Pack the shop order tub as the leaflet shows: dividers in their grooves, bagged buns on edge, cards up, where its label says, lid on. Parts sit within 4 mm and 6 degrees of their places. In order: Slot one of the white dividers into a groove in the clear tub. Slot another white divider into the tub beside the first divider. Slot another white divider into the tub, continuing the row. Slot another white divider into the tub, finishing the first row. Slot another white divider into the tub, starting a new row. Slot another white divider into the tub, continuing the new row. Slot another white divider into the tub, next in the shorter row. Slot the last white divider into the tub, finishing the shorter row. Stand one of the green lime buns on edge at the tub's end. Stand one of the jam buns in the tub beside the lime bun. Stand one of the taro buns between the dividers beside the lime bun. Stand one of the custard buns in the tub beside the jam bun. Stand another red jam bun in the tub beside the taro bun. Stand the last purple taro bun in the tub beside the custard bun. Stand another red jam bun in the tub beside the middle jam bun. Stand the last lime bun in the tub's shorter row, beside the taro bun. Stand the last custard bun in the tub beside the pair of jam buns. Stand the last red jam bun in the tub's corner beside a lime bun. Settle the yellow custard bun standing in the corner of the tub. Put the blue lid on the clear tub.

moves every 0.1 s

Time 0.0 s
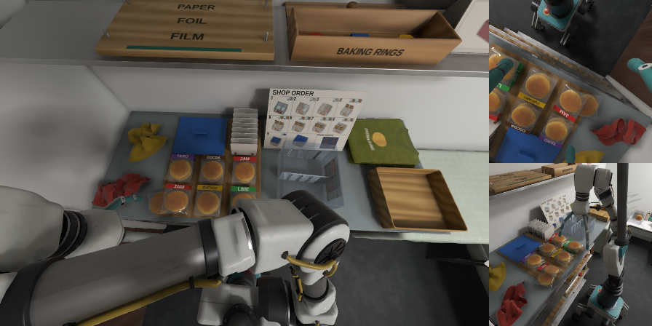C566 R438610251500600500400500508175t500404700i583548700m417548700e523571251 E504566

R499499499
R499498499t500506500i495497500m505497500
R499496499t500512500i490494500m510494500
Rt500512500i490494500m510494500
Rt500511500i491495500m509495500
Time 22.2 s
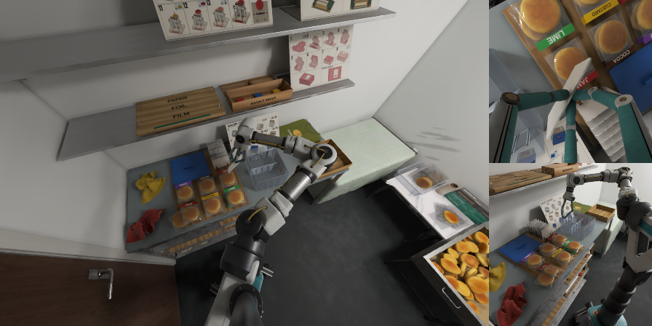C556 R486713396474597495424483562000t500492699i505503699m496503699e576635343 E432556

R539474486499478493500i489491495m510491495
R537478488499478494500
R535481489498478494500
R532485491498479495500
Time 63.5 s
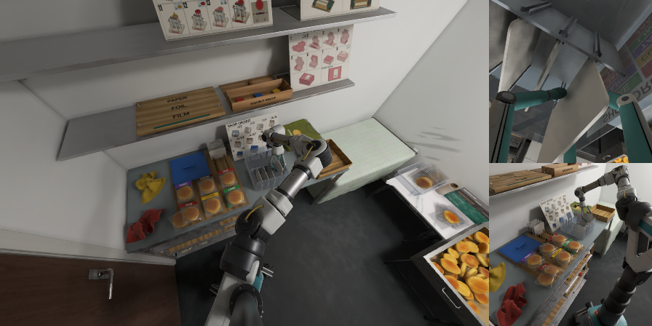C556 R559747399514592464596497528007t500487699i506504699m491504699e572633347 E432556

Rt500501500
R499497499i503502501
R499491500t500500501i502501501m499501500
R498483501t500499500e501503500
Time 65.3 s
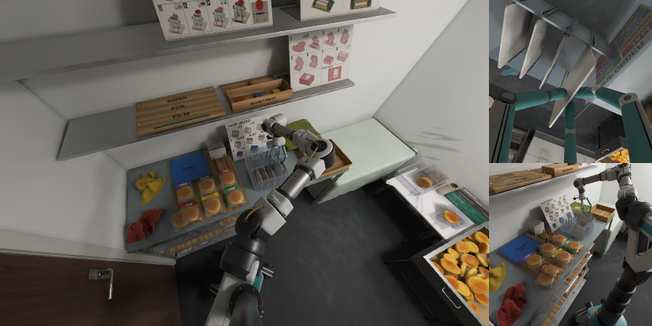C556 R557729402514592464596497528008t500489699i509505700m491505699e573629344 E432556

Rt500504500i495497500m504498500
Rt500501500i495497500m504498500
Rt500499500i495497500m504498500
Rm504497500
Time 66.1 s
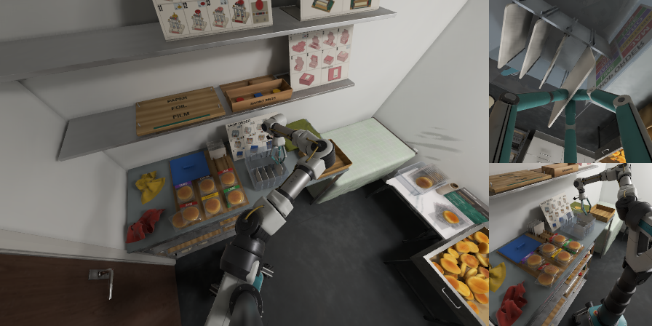C556 R557729402514592464596497528000t500491699i504502700m495503699e573629344 E432556

hold
hold
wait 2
R499494499
R499486500
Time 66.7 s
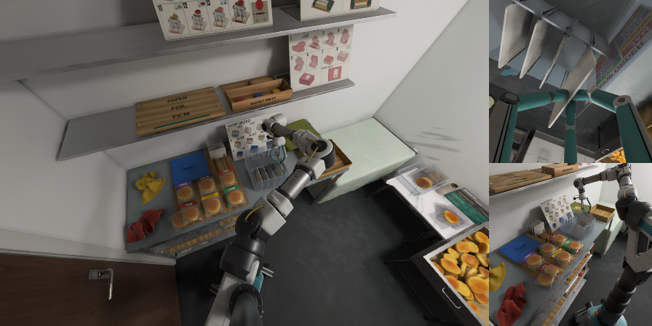C556 R557728402514592464596497528000t500492699i504503700m495503699e573629344 E432556

R499479499501500500500
R500477497503500501500
R501480493506500503500
R503486488510500505500
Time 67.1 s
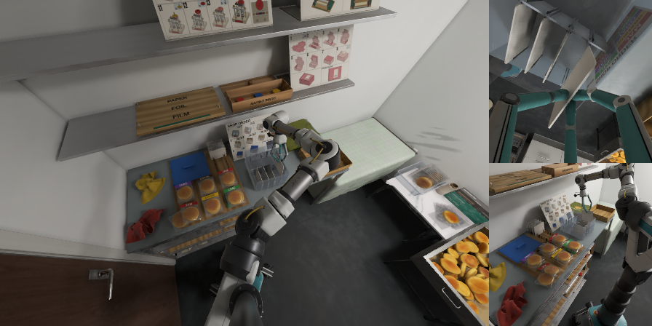C556 R557722401512594468596497528000t500492699i504503700m495503699e576626340 E432556

R504492486512500507500e524497467
R504495486512500506500
R502497489509500505500
hold
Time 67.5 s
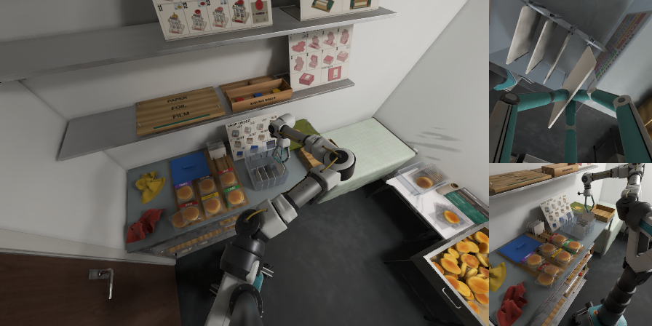C556 R558721399506598481596500528000t500492699i504503700m495503699e583624328 E432556

hold
hold
hold
hold
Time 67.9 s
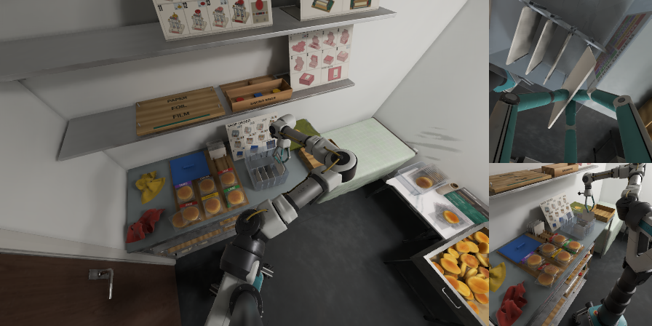C556 R558721399505598481596500528000t500492699i504503700m495503699e584624327 E432556

R499500498501499499500
R499502498502499499500
R500504497503498498500
R500505497
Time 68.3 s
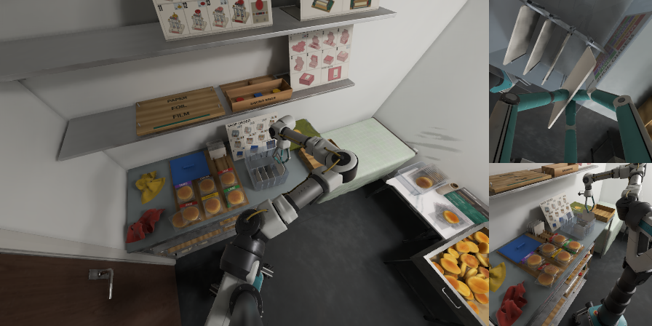C556 R559722398507598484596498529000t500492699i504503700m495503699e584623326 E432556

R499508498
R499510499
R498513499
R499514499
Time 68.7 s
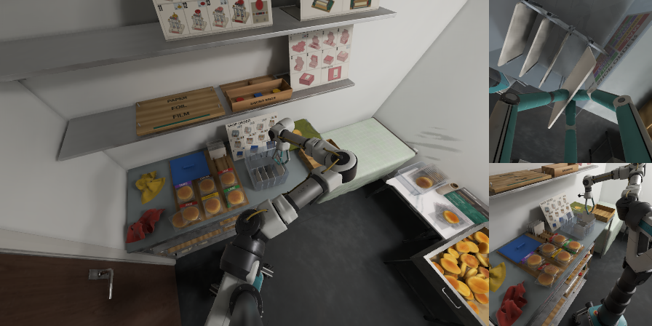C556 R559726398507598484595498530000t500492699i504503700m495503699e584624326 E432556

R499521499
R499529499
R499537499e497516514
R499540499e496518516
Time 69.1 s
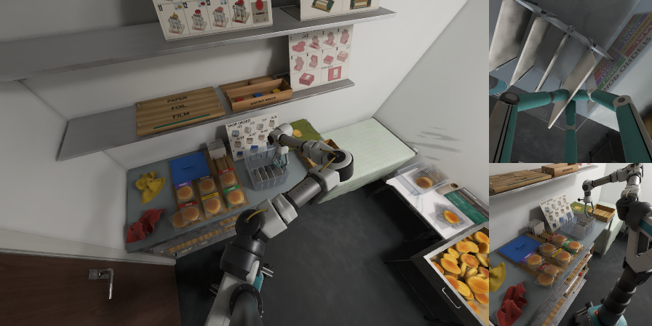C556 R559737398507598484595498530000t500492699i504503700m495503699e584626329 E432556

R499537499e496517515
R499531499501500499500e495513514
R498520499
hold
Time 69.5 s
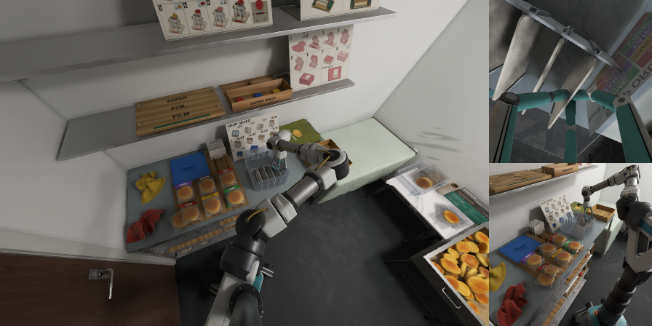C556 R559747398508598484595497530000t500492699i504503700m495503699e583630332 E432556

hold
hold
hold
R499499499t500505498i493496497m506496497
R499498499t500501500i500500501m500500501
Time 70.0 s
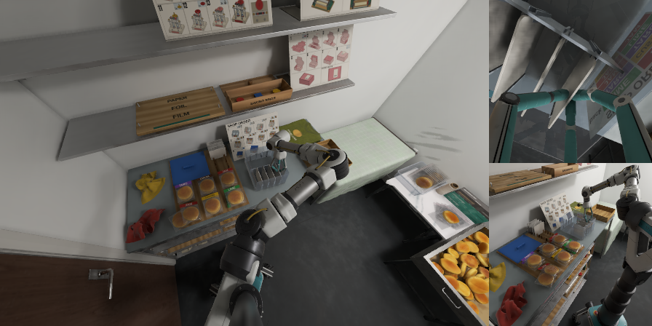C556 R559747398508598485595497530001t500491699i504503700m495503699e583631333 E432556

R499488499t500499500i501500500m499500500
R499475499t500498500i501500500m499501500
R498460499500499501500t500498500i502501499m498501499
R494452499500498501500t500498500i502501500
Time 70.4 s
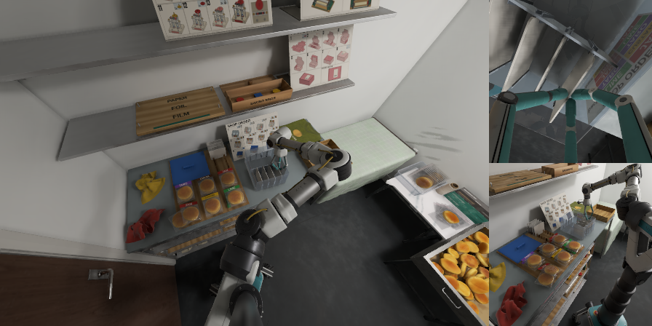C556 R558739398508599485595497530005t500489699i506505700m493505699e583628330 E432556

R481455501501494503500t500493500i510505499m493504500e501495496
R465464503501490505500t500494500i508504499e499502503
R450476505502484508500t500497501i506503500e497509510
R440485506502481509500m498501500e493512517
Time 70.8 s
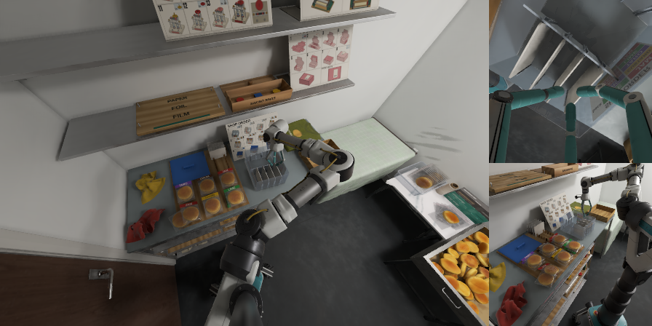C556 R546728400503599488590502543020t500483700i514509699m486508699e584627329 E432556

R435491506503479509500e491515521
R433494506503479509500
R433497505504479510500
R434499505504479510500
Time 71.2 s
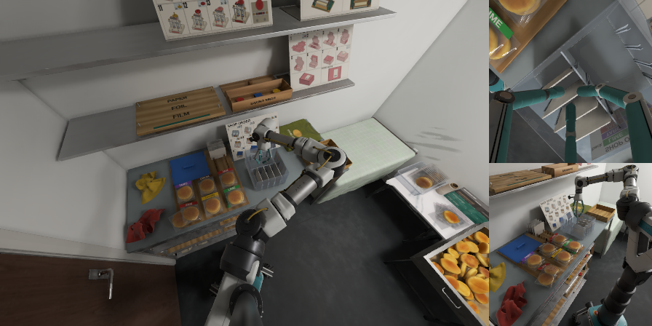C556 R524726403495600491576509564021t500483700i515509700m486509699e581631335 E432556

R434501504505479509500
R434503504505478509500e483519527
R434506502506478509500e482520527
R435509502506478508500e479519528
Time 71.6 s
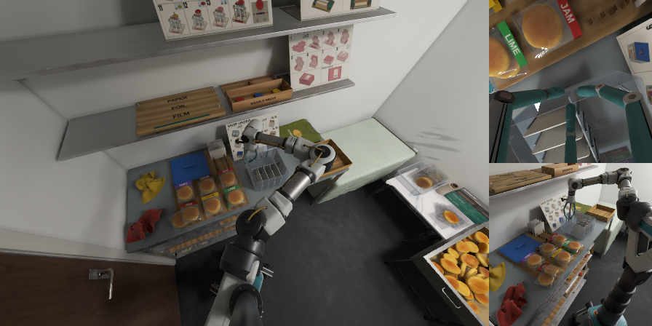C556 R501728405487599495556512582021t500483700i515509700m486509699e576636344 E432556

R436512501506479508500e477518528
R436515500506479508500e473518529
R437516502506478507500e472518528
R440517504507478507500
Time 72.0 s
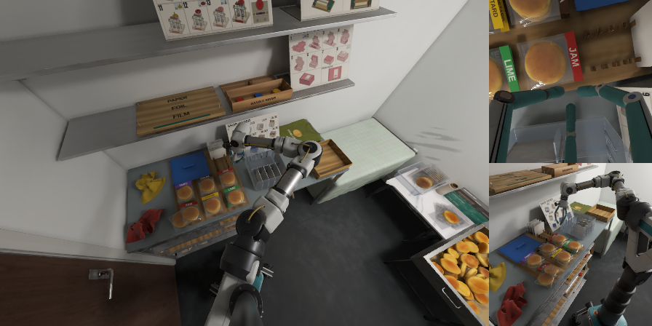C556 R479733406480598497532509594021t500483700i515509700m486509699e568642353 E432556

R445515511508478506500
R450514518508479505500
R456510527508478504500
R461508534509478504500
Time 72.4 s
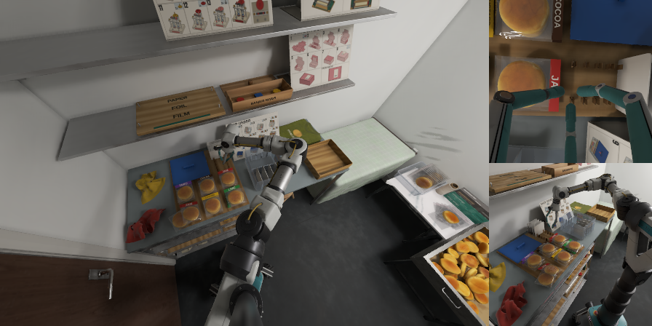C556 R462738413475597500506502600021t500483700i515509700m486509699e557647362 E432556

R466504542509478503500
R471502548510479502500
R475499552510479501500
R479498553510480501500
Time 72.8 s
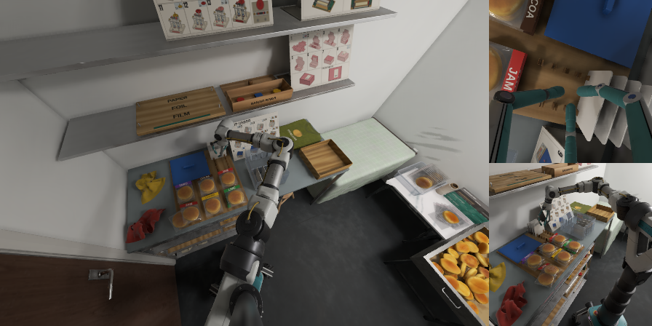C556 R452739431472596503481491598021t500483700i515509700m486509699e544653369 E432556

R484497546508483500500
R490497535507488500500
R495497520504493500500
R498497508503497500500
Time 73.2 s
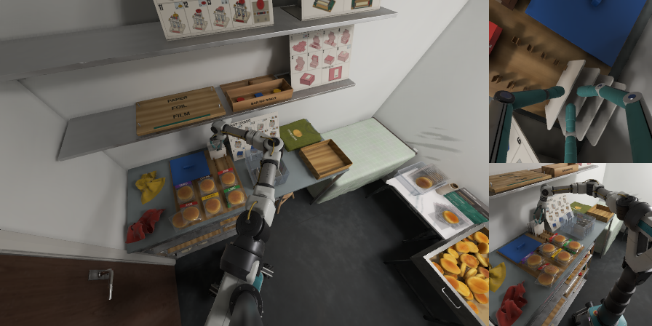C556 R448738442472596505467485593021t500483700i515509700m486509699e534657372 E432556

hold
hold
hold
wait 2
R502498498
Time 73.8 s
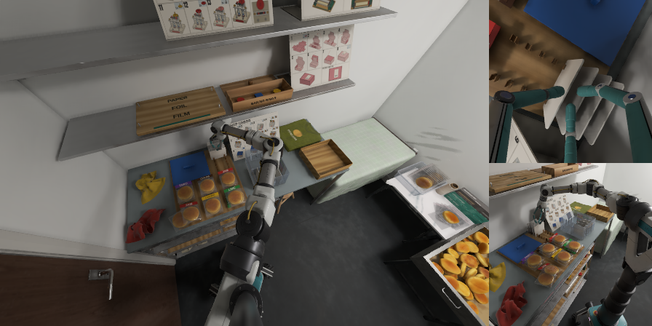C556 R448738443472596506467484593021t500483700i515509700m486509699e534657373 E432556

R503498498
hold
R502498498
hold
hold
